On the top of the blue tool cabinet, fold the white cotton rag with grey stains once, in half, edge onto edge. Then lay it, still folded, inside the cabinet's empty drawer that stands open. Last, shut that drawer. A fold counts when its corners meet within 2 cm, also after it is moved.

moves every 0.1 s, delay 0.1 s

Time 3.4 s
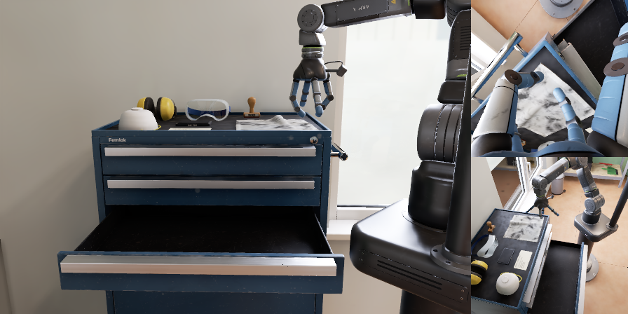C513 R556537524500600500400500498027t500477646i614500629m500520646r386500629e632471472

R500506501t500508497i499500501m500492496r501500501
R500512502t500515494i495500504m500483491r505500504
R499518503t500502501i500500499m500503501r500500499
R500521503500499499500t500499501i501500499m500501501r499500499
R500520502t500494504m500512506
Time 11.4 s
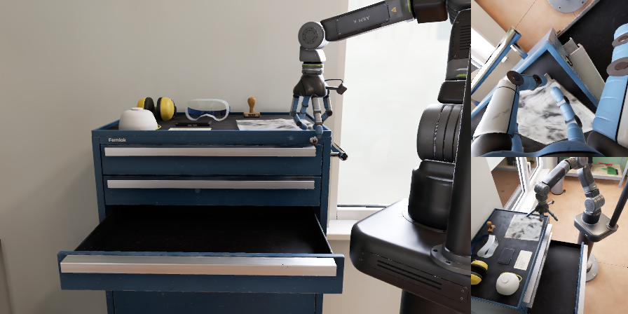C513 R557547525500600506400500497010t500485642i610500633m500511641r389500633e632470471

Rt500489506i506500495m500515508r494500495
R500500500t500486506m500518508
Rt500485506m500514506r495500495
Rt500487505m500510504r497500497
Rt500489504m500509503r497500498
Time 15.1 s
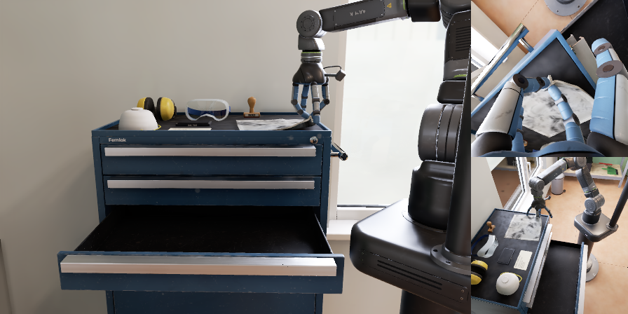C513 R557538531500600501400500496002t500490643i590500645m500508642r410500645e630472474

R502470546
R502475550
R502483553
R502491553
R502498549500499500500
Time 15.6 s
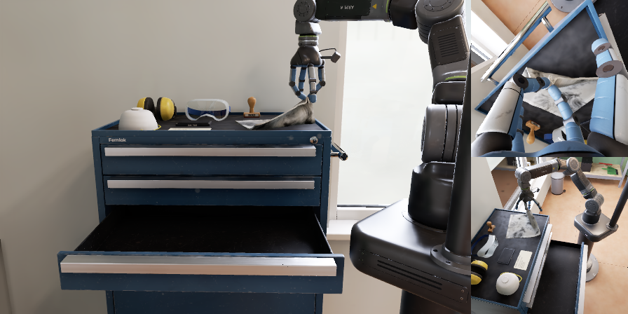C513 R558527548500600500400500496002t500490643i590500645m500508642r410500645e622477485

R502503542
R502504532
R501505522
R500503512
hold
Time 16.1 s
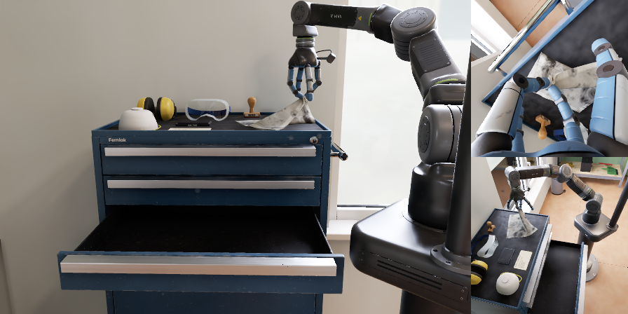C513 R559528565500600499400500495002t500490643i590500645m500508642r410500645e613486494

hold
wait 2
R500502504500499500500
R500504509500497500500
R500508517501494500500
R500512522501492500500
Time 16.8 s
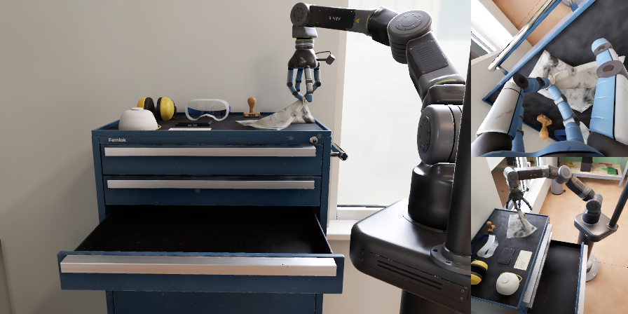C513 R559529568500600500400500493002t500490643i590500645m500508642r410500645e611488496

R500518526501490500500
R500522527501489500500
R500523523501489500500
R500522518501490500500
R500518512501493500500
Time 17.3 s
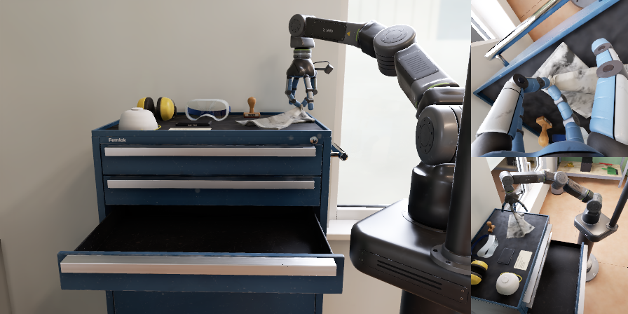C513 R559536578500600501402500479002t500490643i590500645m500508642r410500645e605496501

R500513508501495500500
R500507504
hold
hold
hold
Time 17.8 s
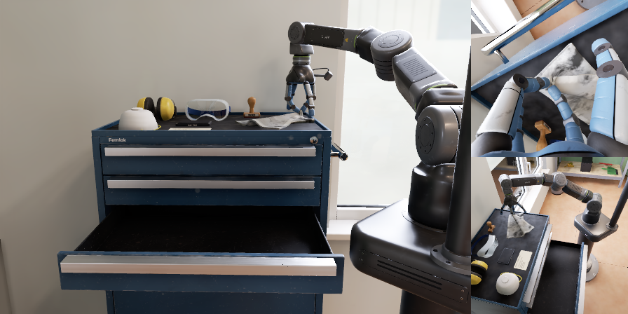C513 R559541580500600502404500473002t500490643i590500645m500508642r410500645e604499502

hold
Rt500505497i502500499m500492496r498500499
Rt500499500i512500494m501500500r489500494
Rt500492503i518500490m500509504r482500489
Rt500490503i517500490m500513504r482500489
Rt500491503i513500491m500512504r487500491
Rt500496501i509500493r492500494
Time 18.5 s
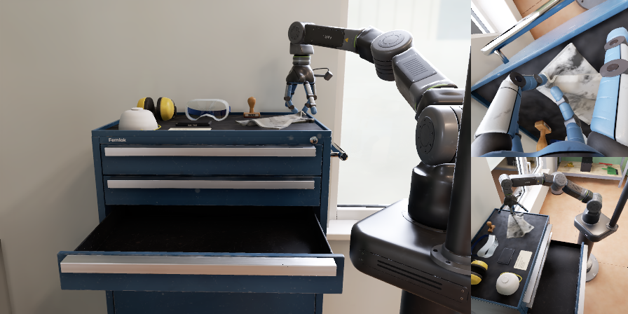C513 R559541580500600502404500473014t500483646i605500637m500514645r395500636e604498502

Rr494500495
Rm500501500r496500497
Ri502500498
Ri502500498
R500499500
R500497500i503500497
R499493499
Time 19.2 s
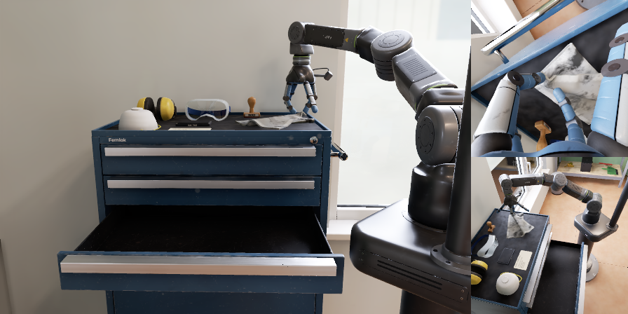C513 R559541580500600502404500473025t500479647i612500631m500521646r385500629e604498502

R498489497500498500500
R495485492500495500500
R492481485500491500500
R486480475499486500500
R482482465499481499500
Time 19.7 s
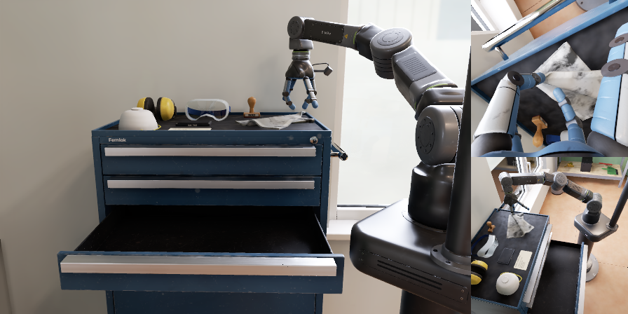C513 R558537579499600502405500470025t500479647i613500631m500521646r385500629e604497501

R476488457498476499500e516483489
R473494451499472499500
R471501448499470500500
R471507445499469500500
R472510447499471500500
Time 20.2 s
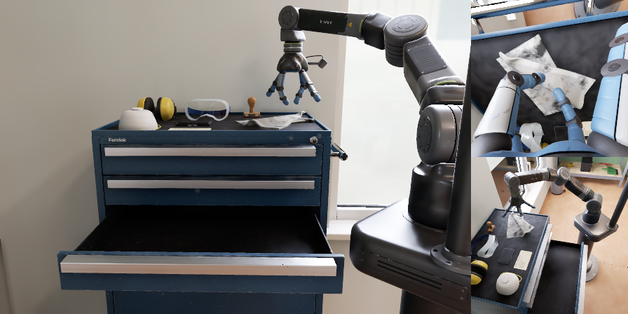C513 R548532561500600500421500439025t500479647i612500631m500521646r385500629e610489497

R474511452499474500500
R479509462500479500500
R485507472500485501500
R491504482499490501500
hold
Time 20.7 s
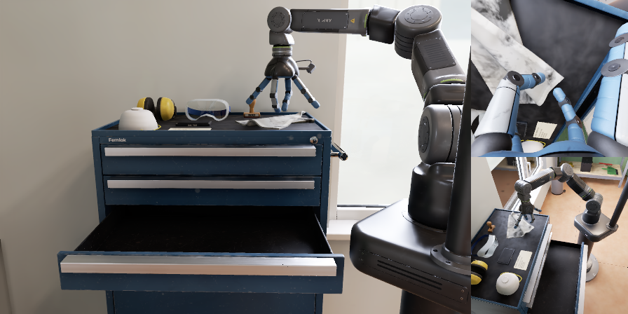C513 R538535542500600500447501415025t500479647i612500631m500521646r385500629e614485493

R498501497
hold
hold
hold
R500504500
R500509500
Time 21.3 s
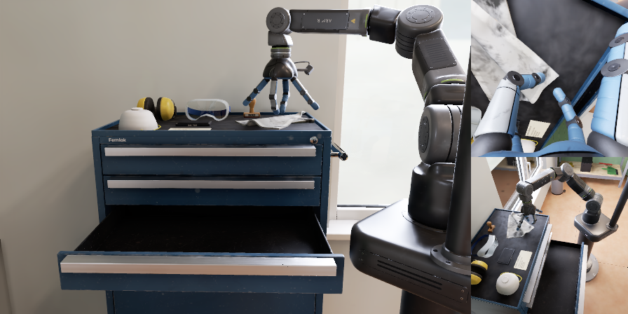C513 R536536540500600499451499413025t500479647i612500631m500521646r385500629e614485493

R500516499501500499500e504505504
R500521499
R500522499
R500520500
R500515500
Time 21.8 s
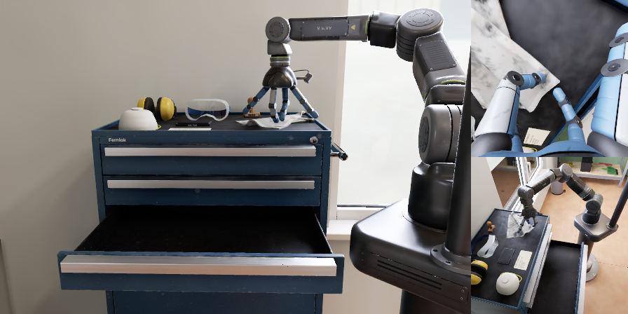C513 R536543540501600500451500413025t500479647i612500631m500521646r385500629e615487495

R500510500
hold
hold
R500501500
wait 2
R500501500
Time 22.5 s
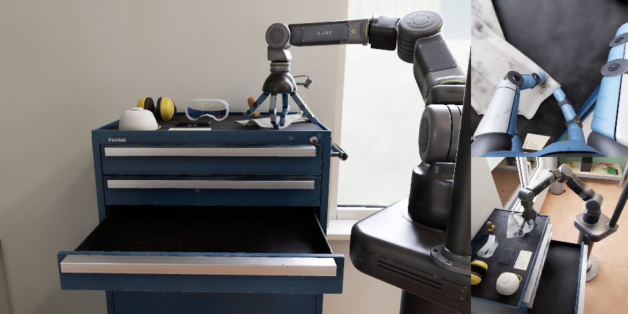C513 R536546540501600500451500413025t500480646i612500631m500521646r385500629e616488495

R500502500
R500503500t500501500i502500498m500499500
Rt500506498i501500499m500492497r501500501
Rt500510495i498500502m500486493r505500504
R500503500t500512494i495500504m500483491r508500506
Ri493500505m500488494
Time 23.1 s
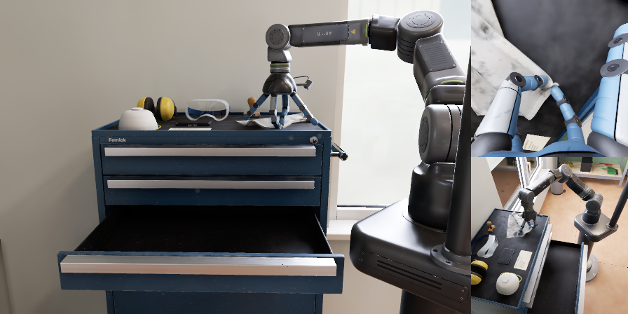C513 R536547540501600500451500413009t500487643i611500633m500512642r388500632e616488495

Rt500504499i493500505m500495498r506500505
R500501500t500502499i493500505m500496499r507500504
R500502500t500502500i493500504m500497500r507500504
R500503500t500501500i493500504m500499500r507500504
Rt500500501i495500503m500501502r507500504
